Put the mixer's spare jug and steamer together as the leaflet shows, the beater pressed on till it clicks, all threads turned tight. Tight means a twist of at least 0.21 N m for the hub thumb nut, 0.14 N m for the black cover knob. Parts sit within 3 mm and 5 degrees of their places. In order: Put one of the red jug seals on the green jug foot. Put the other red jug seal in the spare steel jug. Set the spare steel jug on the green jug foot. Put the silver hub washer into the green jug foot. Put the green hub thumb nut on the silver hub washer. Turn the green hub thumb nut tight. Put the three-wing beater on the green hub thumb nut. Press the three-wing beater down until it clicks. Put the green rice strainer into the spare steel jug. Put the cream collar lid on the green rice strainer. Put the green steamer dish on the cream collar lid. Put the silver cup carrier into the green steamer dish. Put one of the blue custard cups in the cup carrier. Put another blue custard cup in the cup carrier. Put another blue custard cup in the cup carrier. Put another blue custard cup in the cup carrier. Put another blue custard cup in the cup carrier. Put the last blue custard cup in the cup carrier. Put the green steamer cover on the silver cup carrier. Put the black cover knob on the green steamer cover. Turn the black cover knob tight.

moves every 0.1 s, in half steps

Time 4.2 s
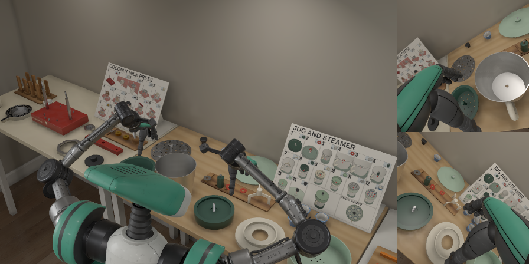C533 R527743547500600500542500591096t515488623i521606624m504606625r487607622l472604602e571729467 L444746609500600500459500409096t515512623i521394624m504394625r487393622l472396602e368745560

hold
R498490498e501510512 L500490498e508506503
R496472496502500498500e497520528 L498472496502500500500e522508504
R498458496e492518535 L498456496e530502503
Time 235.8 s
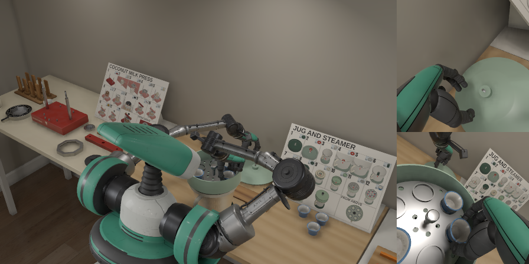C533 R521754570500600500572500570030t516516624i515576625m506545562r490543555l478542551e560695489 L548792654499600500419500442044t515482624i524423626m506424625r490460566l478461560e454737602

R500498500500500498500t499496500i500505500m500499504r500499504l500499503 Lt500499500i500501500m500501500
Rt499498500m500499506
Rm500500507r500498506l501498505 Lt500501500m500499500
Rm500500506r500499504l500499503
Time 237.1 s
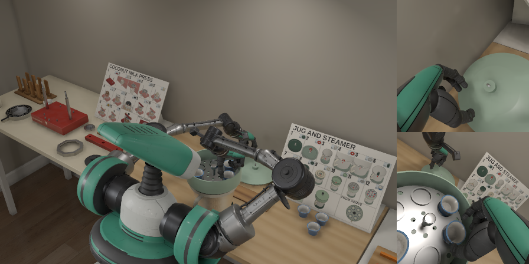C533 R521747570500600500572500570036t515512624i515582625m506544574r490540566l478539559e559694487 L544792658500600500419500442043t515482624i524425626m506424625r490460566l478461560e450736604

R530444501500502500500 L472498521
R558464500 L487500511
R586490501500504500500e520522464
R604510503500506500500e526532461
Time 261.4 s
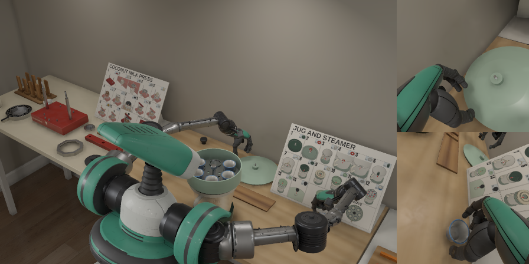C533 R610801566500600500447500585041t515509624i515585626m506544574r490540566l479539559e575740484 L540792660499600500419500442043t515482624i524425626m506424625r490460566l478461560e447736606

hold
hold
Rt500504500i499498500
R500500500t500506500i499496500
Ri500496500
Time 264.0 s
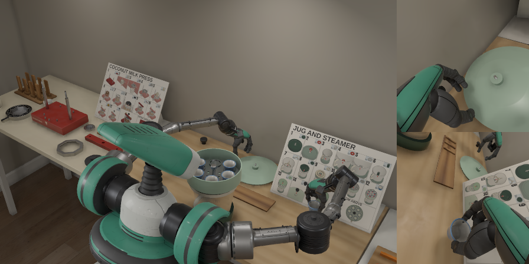C533 R600786569500600500446500584026t515518625i515573625m506545563r490542557l478541552e576734478 L540792660499600500419500442043t515482624i524425626m506424625r490460566l478461560e447736606

R425420522500482502500i502487498r499501499l500501499e498468504
R425420522500476502500e497472514
R425422522500472502500e495472524
R423420524500470500500
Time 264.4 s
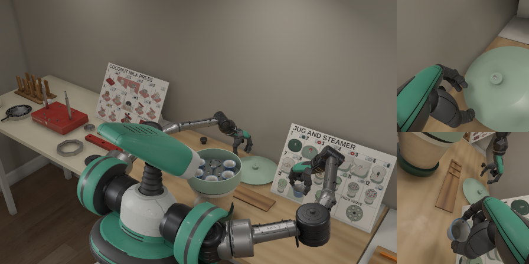C533 R585770574500600500434500575026t515518625i515573626m506545563r490543556l478542551e575727480 L540792660499600500419500442043t515482624i524425626m506424625r490460566l478461560e447736606

R423420524500468500500
R421424524498466502500
R421426524500466502500
R419428526500466502500e485468549
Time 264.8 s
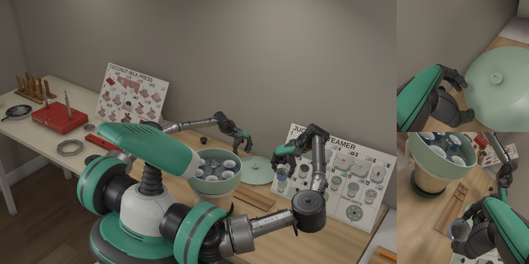C533 R569754578500600500418500557026t515518625i515573626m506545563r490543556l478542551e573722488 L540792660499600500419500442043t515482624i524425626m506424625r490460566l478461560e447736606

R417430525500466500500e478464552
R413436527500466500500e476468556
R409442529500468500500e472470555
R406448530500470502500
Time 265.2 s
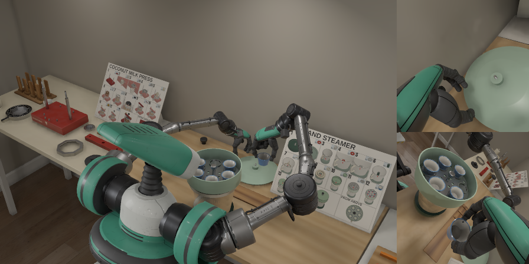C533 R551741583500600500407500535026t515518625i515573626m506545563r490543556l478542551e568715499 L540792661500600500419500442043t515482624i524425626m506424625r490460566l478461560e447736606

R402460530500472500500
R400470532500476500500
R396484533500486500500e467482547
R396498535e470486541
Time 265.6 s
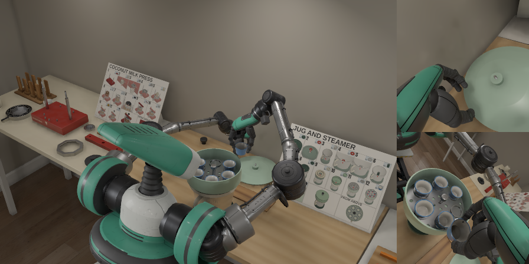C533 R530735590501600500402501520026t515518625i515573626m506545563r490543556l478542551e561711510 L540792661499600500419500442043t515482624i524425626m506424625r490460566l478461560e447736606

R398510534e472488533
R408518531
R433526521
R461534512
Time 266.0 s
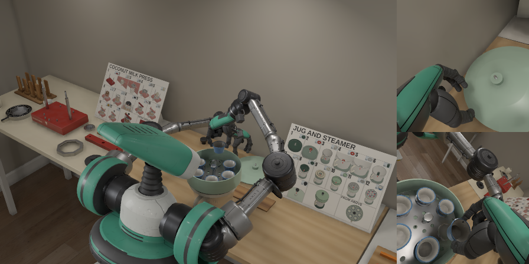C533 R511738596501600499402501519026t515518625i515573626m506545563r490543556l478542551e555710517 L540792661500600500419500442043t515482624i524425626m506424625r490460566l478461560e447736606

R483540504
R496540502
R500526500
hold
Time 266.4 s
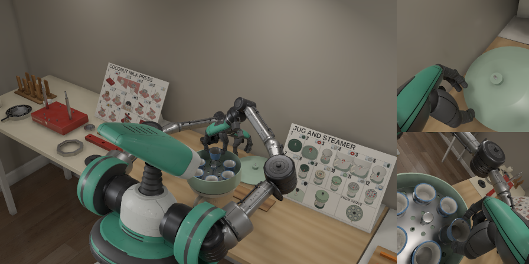C533 R509745597500600500402500520026t515518625i515573626m506545563r490543556l478542551e557714517 L540792660499600500419500442043t515482624i524425626m506424625r490460566l478461560e447736606

hold
hold
R498514496e505502494
R499526494e507504495
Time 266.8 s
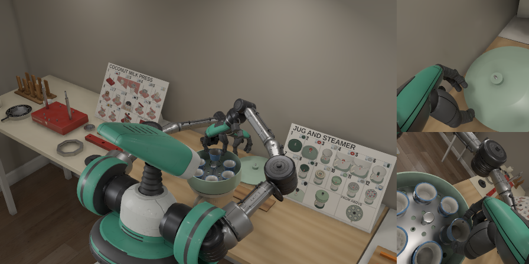C533 R509747596500600500402500520026t515518625i515573626m506545563r490543556l478542551e557714517 L540792661499600500419500442043t515482624i524425626m506424625r490460566l478461560e447736606

R500530496e506506497
R500524498
R498520500
R498516500t501510498i501490498
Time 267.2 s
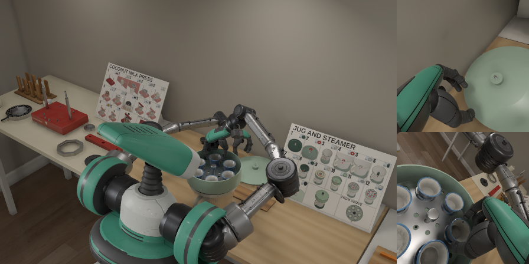C533 R509752596500600500402500520026t515518625i515574626m506545563r490543556l478542551e558715516 L540792661499600500419500442043t515482624i524425626m506424625r490460566l478461560e447736606

R500510500t500504500i500497500
Rt500499500i500501500
Rt500499500i500501500
Rt500498500i500502500
Rt500497500i500502500
Rt500495500i500505500m500500502r500499501l500499501
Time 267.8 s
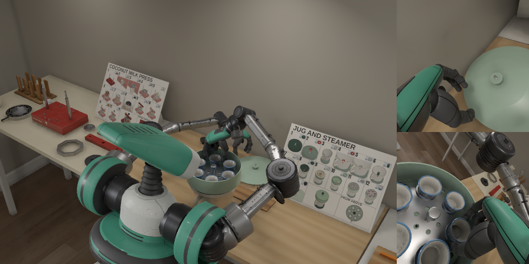C533 R509753596500600500402500520030t515516625i515576626m506545563r490543556l478542551e559716516 L540792660499600500419500442043t515482624i524425626m506424625r490460566l478461560e447736606

Rm500499505r501497503l500500503
Rt500498500m500498507r500498506l500499504
Rm500499507l501498506
Rm500500506r500500503
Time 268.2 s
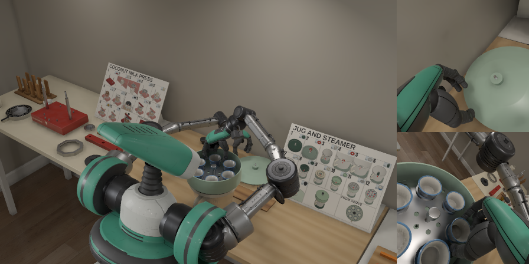C533 R509753596500600500402500520035t515512625i515581626m506543570r490540561l478540556e559716516 L540792660499600500419500442043t515482624i524425626m506424625r490460566l478461560e447736606

Rr500500502l500500502
Rr500500502l500500502
Rr500500502
Rr500500502
R500494498r500500502l501499501
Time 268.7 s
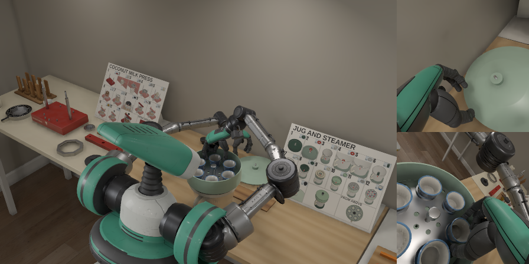C533 R509753596500600500402500520035t515512625i515581626m506544574r490540565l478539559e559716516 L540792660499600500419500442043t515482624i524425626m506424625r490460566l478461560e447736606

R500476498
R500454500 L502498496
R502442496500502498500 L518494486
R511440489500508500500e497472486 L537492470
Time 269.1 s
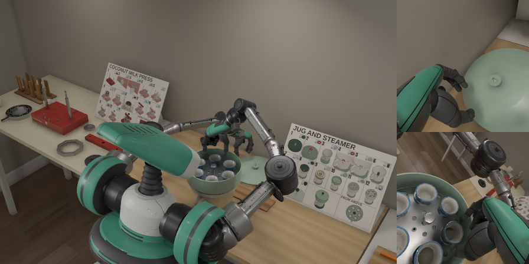C533 R509744596501600500402501521035t515512625i515581626m506544574r490540566l479539560e557714516 L543792659500600500419500442043t515482624i524425626m506424625r490460566l478461560e448736605

R537446472500516500500e514472459 L557492454
R563452454500524500500e531480433 L568494445
R579458442500532500500e539486414 L559500452
R583464436500538500500e538490405 L540508468
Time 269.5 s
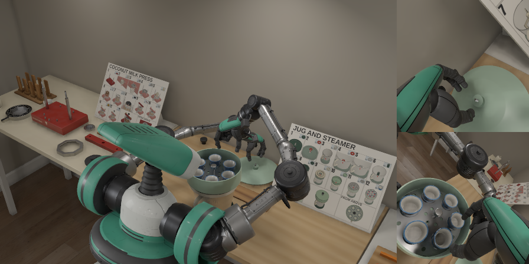C533 R523735586501600500408500539035t515512625i515581626m506544574r490540566l479539560e563709504 L555791649499600500419500442043t515482624i524425626m506424625r490460566l478461560e459736598

R583474436498538500500e534502405 L518510486
R581478436498538500500e528504408
R583484436498538500500e522508408
R584486432500538500500e516510407
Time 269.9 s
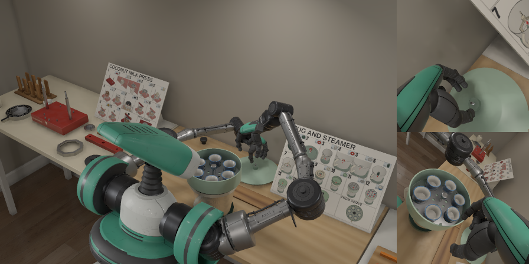C533 R540731573501600500422500563035t515512625i515581626m506544574r490540566l479539560e569709485 L556792648500600500419500442043t515482624i524425626m506424625r490460566l478461560e462737596

R584494430498536500500
R581496436498532500500
R564502450498524500500
R544508466500516500500
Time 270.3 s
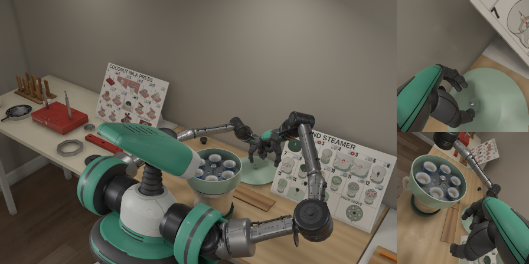C533 R555731561500600500437500578035t515512625i515581626m506544574r490540566l479539560e571714469 L557792648499600500419500442043t515482624i524425626m506424625r490460566l478461560e461737596

R522506482
R507502495
R498500500498500498500
R498500502
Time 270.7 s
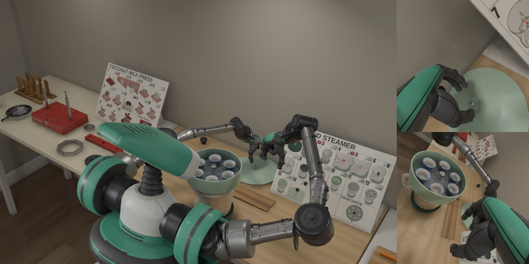C533 R557732560501600499439501579035t515512625i515581626m506544574r490540566l479539560e572716466 L556792648500600500419500442043t515482624i524425626m506424625r490460566l478461560e461737596

hold
L498502500
L494520501500498498500
L492540503
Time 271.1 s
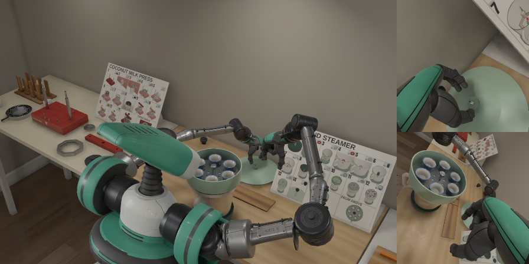C533 R557731560501600499439501579035t515512625i515581626m506544574r490540566l479539560e572715467 L556795648500600501419501441043t515482624i524425626m506424625r490460566l478461560e460738597

L494548501
L498542500498500500500
L500524500
hold
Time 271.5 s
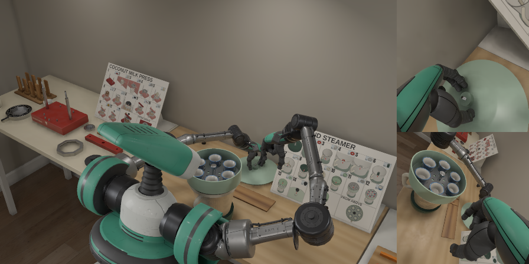C533 R557732560501600499439501579035t515512625i515581626m506544574r490540566l479539560e572715467 L555802649500600499419500441043t515482624i524425626m506424625r490460566l478461560e461742597

hold
Lt500497500i500504500m500503500
Lt500495500i500506500m500505500
Lt500495500i500506500
Lt500495500i500506500m500505500
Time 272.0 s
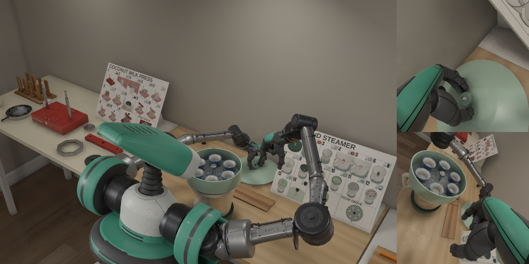C533 R557731560501600499439501579035t515512625i515581626m506544574r490540566l479539560e572715467 L555802649500600500419500441034t515478624i524430626m506428625r490460566l478461560e461742597

Lt500496500i500506500m500505500
Lt500496500i500506500m500505500
Lt500495500i500507500m500505500
Lt500500499i500507500m500505500
